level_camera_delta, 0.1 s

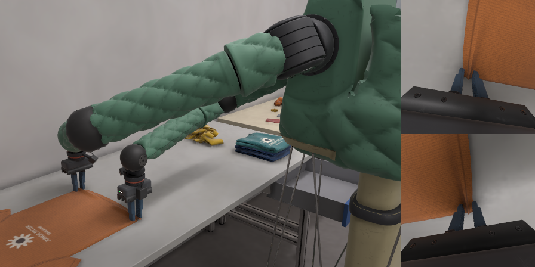R -218 658 1135, -2 100 -2, 64 3 77, 20. L -476 658 1351, -2 100 -2, -64 -3 -77, 19. Base. Camera 1473, 0 31 95, 100 0 0

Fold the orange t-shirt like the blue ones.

R498502497500500501496 L498503496499500500496 B500500500
